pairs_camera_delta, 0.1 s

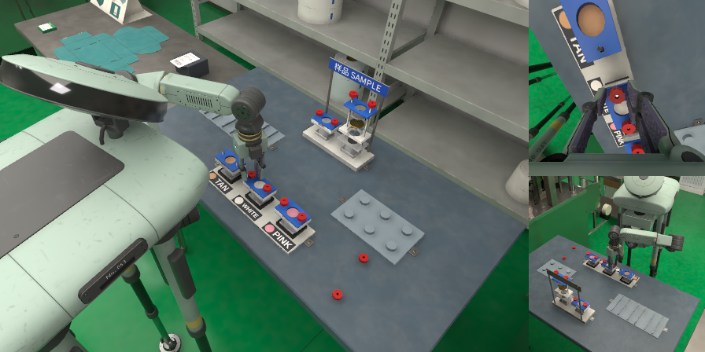R -38 -10 1106, 0 68 73, 92 -29 27, 34. Base. Camera 899, 0 -68 -73

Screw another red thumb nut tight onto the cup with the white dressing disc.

rotation rx=+0.0 ry=-0.1 rz=-0.1 grip=-18
